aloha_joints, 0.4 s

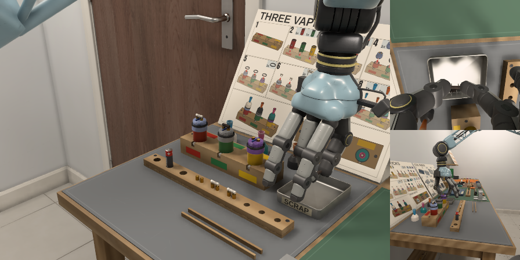R joints 36 57 54 100 -53 58 -140, 721 16 59, -8 1 -100, -100 -1 8, 13, tips 0 -19 176, 30 94 176, 0 18 178, -30 95 176. Torso joints 499. Camera 145 -393 448, 54 73 -42, 79 -61 -3
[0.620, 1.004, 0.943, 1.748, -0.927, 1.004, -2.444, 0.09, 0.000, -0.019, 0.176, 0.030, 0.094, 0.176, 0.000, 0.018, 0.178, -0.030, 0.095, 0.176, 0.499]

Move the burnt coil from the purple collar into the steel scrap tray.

[0.612, 1.018, 0.924, 1.752, -0.943, 0.983, -2.433, 0.00, 0.000, -0.013, 0.173, 0.030, 0.094, 0.177, 0.000, 0.009, 0.175, -0.030, 0.095, 0.176, 0.499]
